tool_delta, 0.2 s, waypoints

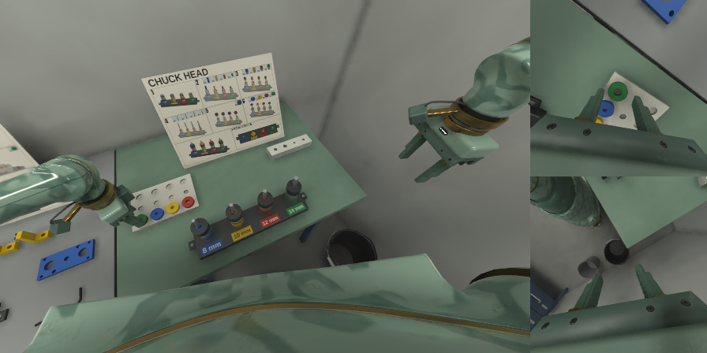R 342 326 243, 0 100 0, -11 0 99, 58. L -381 495 185, 0 100 1, -71 -1 70, 50. Base. Camera 541, 0 84 55, 100 0 0

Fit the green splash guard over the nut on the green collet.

R500500500500500500500 L500499503500501502500 B500500500
